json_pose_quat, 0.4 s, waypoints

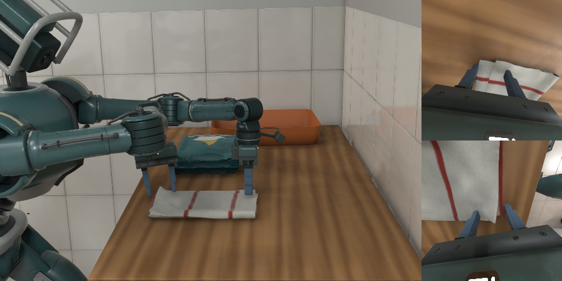R 329 136 24, 9 2 -100, -97 -21 -9, 56. L 563 150 23, -1 -8 -100, 0 -100 8, 57. Base. Camera 588 -1308 564, -8 96 -27, 100 7 -3
{"right": {"position": [0.329, 0.136, 0.024], "rotation": [0.036, -0.778, 0.627, -0.029], "gripper": 0.056}, "left": {"position": [0.563, 0.150, 0.023], "rotation": [0.042, 0.999, 0.001, -0.004], "gripper": 0.057}, "base": [0.000, 0.000, 0.000]}

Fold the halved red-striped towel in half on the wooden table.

{"right": {"position": [0.329, 0.136, 0.019]}, "left": {"position": [0.564, 0.150, 0.017], "rotation": [0.044, 0.999, 0.001, -0.004]}}
